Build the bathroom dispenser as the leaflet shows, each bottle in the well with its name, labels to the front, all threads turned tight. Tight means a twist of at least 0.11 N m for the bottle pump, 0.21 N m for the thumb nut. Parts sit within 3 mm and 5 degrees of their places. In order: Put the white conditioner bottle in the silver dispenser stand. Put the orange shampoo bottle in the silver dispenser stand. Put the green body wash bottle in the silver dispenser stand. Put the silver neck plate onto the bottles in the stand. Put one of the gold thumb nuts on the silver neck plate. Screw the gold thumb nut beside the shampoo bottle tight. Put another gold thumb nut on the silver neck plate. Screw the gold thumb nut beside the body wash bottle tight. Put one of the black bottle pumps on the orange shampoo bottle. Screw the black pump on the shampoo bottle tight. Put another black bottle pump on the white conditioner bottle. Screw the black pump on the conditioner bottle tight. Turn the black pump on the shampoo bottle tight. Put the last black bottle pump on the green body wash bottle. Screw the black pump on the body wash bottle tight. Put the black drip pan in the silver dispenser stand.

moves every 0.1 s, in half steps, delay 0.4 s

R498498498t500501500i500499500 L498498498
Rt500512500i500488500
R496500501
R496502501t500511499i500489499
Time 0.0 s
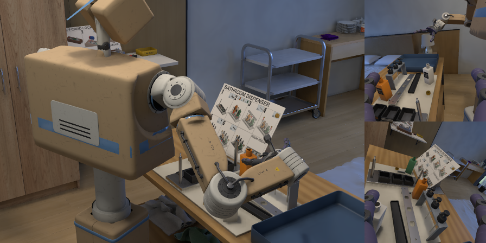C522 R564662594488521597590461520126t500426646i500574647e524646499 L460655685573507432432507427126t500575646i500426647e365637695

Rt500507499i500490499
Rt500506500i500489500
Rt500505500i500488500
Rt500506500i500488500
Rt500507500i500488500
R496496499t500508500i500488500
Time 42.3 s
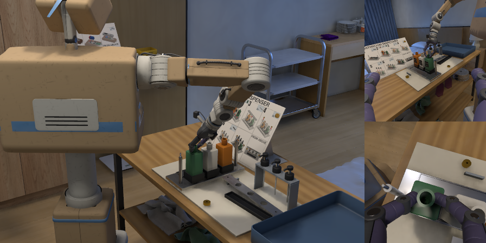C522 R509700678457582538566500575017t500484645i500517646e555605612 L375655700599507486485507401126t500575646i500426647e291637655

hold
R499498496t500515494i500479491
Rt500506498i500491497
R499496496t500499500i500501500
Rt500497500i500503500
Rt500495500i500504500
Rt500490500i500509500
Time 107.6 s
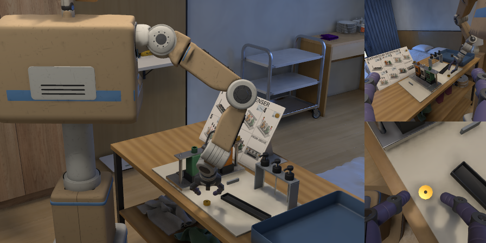C522 R520722630501582557600500498043t500470646i500529647e543617599 L374630700599507486485507401126t500575646i500426647e295617656

R498540511
R500530508
R501518504
R500508500
hold
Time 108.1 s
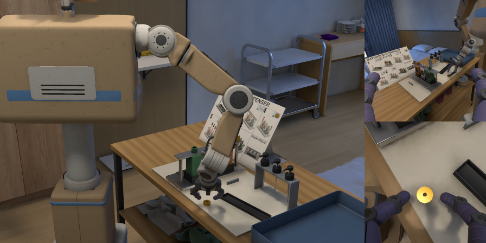C522 R520730633501582558600500498043t500470646i500529647e538624600 L374630700599507486485507401126t500575646i500426647e295617656

hold
hold
Rt500505500i500494500
hold
Rt500506500i500494500
Rt500506500i500494500
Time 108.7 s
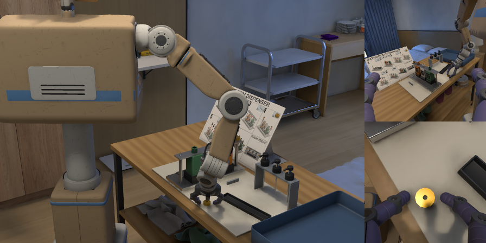C522 R520734634501582557600500497043t500470646i500529647e537625600 L374630700599507486485507401126t500575646i500426647e295617656

Rt500506500i500494500
Rt500506500i500494500
Rt500501500i500494500
Rt500504499i500494498
Rt500510496i500485494
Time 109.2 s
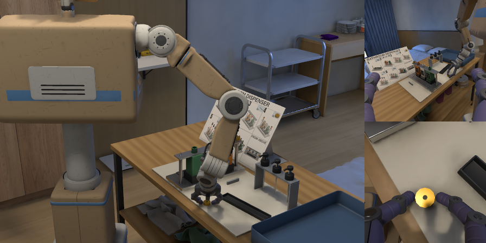C522 R520734634501582557600500497025t500479646i500521647e537625600 L374630700599507486485507401126t500575646i500426647e295617656

Rt500517493i500477489
R496494499500498500500t500518492i500476489
R489486496t500518493i500476489
R474474494500496500500
R457464489500494500500
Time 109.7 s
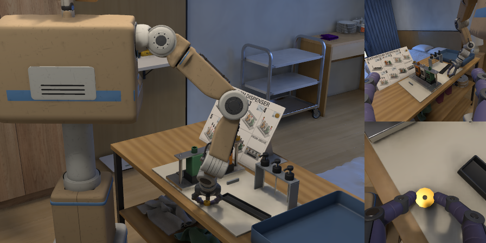C522 R520734634501582557600500497021t500481646i500518647e537625600 L374630700599507486485507401126t500575646i500426647e295617656

R437456485500494500500t500517493
R423450484502494500500
R413446487502494500500e492508490
R408446492502494500500e486514491
R410444502500494502500
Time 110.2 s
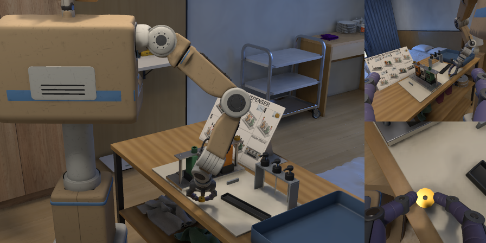C522 R512727632499582557600500501020t500481646i500518647e539623599 L375630700599507486485507401126t500575646i500426647e295617656

R417442512500494502500
R430440528502494500500e486512483
R446438545502492500500e492506492
R473442561502492502500
R496444575502492502500
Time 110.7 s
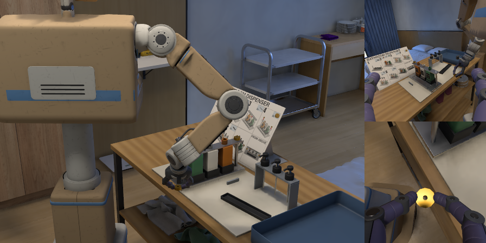C522 R489713632496583556600500506020t500481646i500518647e536626597 L374630700599507486485507401126t500575646i500426647e295617656

R517448584502494502500
R533456585502492500500
R541466583502490500500
R543476574500486502500
R540486561500482502500
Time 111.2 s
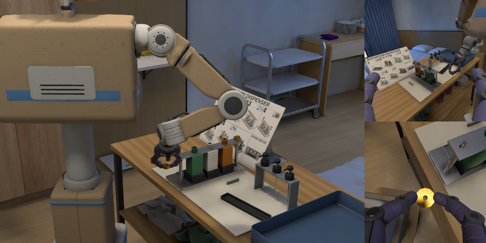C522 R484699649493582556599500513020t500481646i500518647e539623601 L374630700599507486486507401126t500575646i500426647e295617656

R536496543500478500500
R524504523498480500500
R512506510498484502500
R505506503500490502500
R502502500500496500500
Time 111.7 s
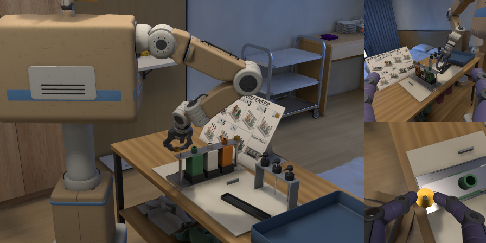C522 R494694667486582556597499526020t500481646i500518647e550605615 L374630701599507486486507401126t500575646i500426647e295617656

hold
hold
hold
R498498498
R498504498
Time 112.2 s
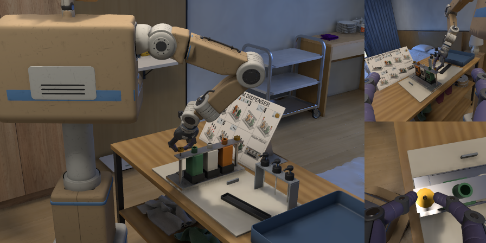C522 R496695669481582554594500533020t500481646i500518647e551602616 L374630700599507486486507401126t500575646i500426647e295617656

R500508498
R499508496
R499508496
R500508498
R500508498
R500508498
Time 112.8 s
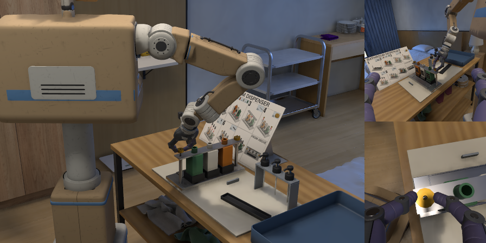C522 R495697669481582554594500533020t500481646i500518647e551603616 L374630700599507486485507401126t500575646i500426647e295617656

R499506496
hold
hold
hold
R500498498
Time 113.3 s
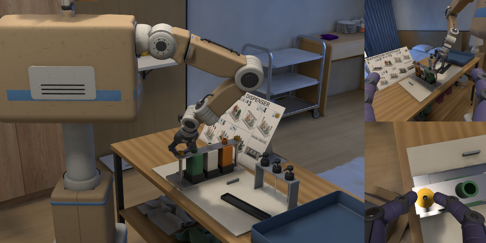C522 R496700669481582554594500533020t500481646i500518647e550605616 L374630700599507486485507401126t500575646i500426647e295617656

Rt500514494i500479491
Rt500506498i500491497
Rt500499500i500501500
Rt500497500i500503500
Rt500496500i500504500
Rt500494500i500506500
Rt500496500
Ri500503500
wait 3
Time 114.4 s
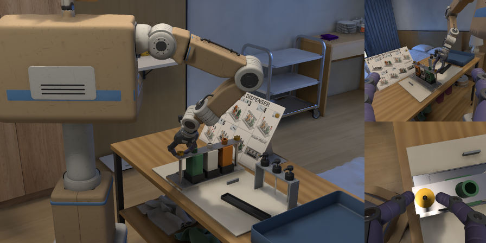C522 R496700669481582554594500533034t500475646i500525647e550605616 L374630700599507486485507401126t500575646i500426647e295617656

R498498498491494498500
R496498501480486494500
R498496502475478489500
R500496502475474487500
R502496502477470487500
R502496502479470486500
R502496500480468486500
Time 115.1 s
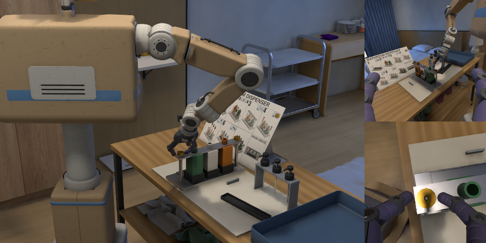C522 R495700669480587546592500539035t500474646i500526647e551603619 L374630700599507486486507401126t500575646i500426647e295617656

R500498500480468486500
R498498500483466487500
R498498502484466485500
R500498500486466485500
R500498500488466484500e476514550
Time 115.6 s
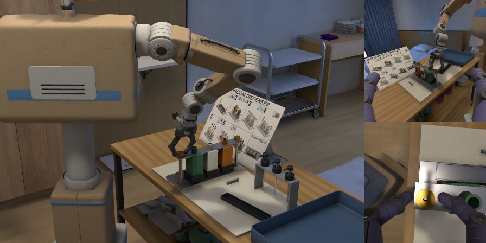C522 R495700669482595524578500562035t500474646i500526647e549604628 L374630700599507486485507401126t500575646i500426647e295617656

R498498500488466484500
R498498500490466484500
R498498498492466483500
R498498498493462485500
R498498500495440489500
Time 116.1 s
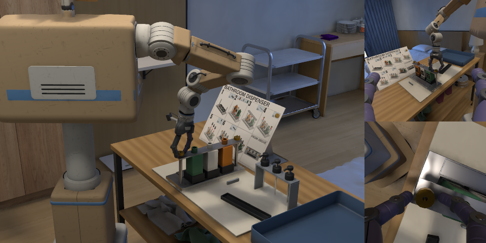C522 R496700670489599507556500583035t500474646i500526647e544608639 L374630700599507486486507401126t500575646i500426647e295617656

R500498498499412494500
R500498498502396498500
R500498498500390500500
R500498498500392500500
R500498498500390500500
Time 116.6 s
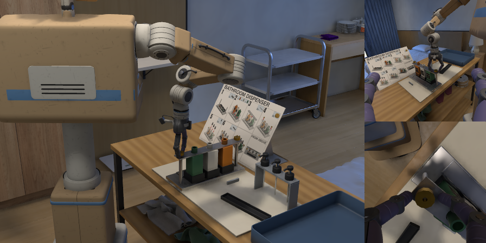C522 R495700670500600500516500599035t500474646i500526647e539610647 L374630700599507486485507401126t500575646i500426647e295617656

R502496498500390500500
R502496498500390500500e500488510
R499498496500390500500
R500498498500392500500
R500498498500392500500
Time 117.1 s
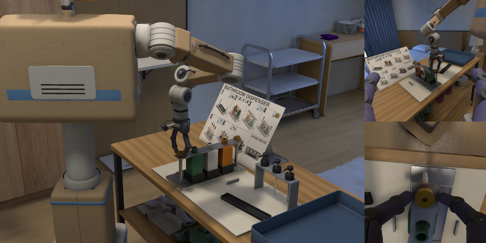C522 R495700670500600500427500568035t500474646i500526647e539609648 L374630700599507486485507401126t500575646i500426647e295617656

R500498498500392500500
R500498498500390500500
R500498498500390500500
R500496498502392500500
R500496498502390500500e500488510
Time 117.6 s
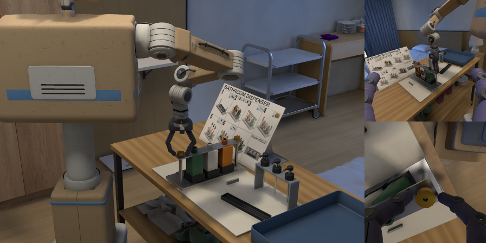C522 R495700670500600500403500476035t500474646i500526647e539608649 L374630700599507486485507401126t500575646i500426647e295617656

R501498496500390500500
R500498498500390500500
R500498498500392500500
R500498498500388500500
R500498498500392500500
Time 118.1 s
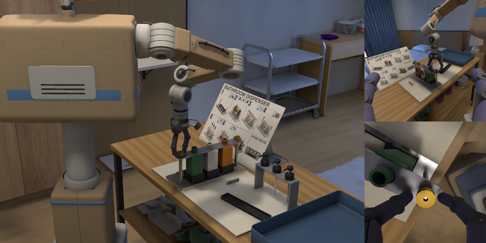C522 R495700670500600500467500406035t500474646i500526647e539605651 L374630700599507486485507401126t500575646i500426647e295617656

R500496498500392500500
R500496498500392500500
R500498498500388500500
R500498498500390502500e498488509
R502498498500388500500
